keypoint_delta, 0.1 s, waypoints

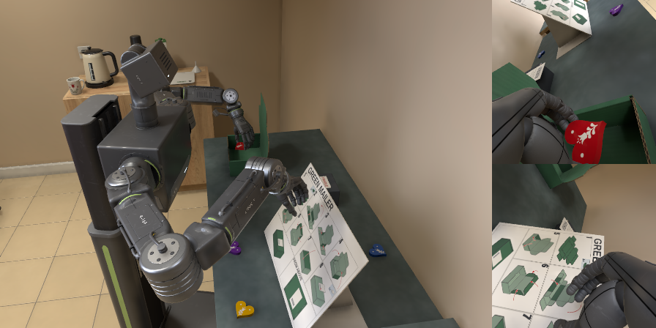R 110 633 791, 43 90 -10, 20 1 98, 30, tips 13 18 104, 17 60 105, 3 60 105, -10 61 102, -23 62 92. L -41 785 1411, 0 100 0, -56 0 83, 49, tips 12 -9 105, 17 -71 105, 3 -70 105, -11 -65 102, -23 -66 92. Base. Camera 1662, -2 53 85, 100 3 0

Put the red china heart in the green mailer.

R500500499499500497500499505t500500501i500500500m500500500r500500500l500500500 L500555501507501488491501511t502481497i499512499m500507499r500500500l500500500 B500499500
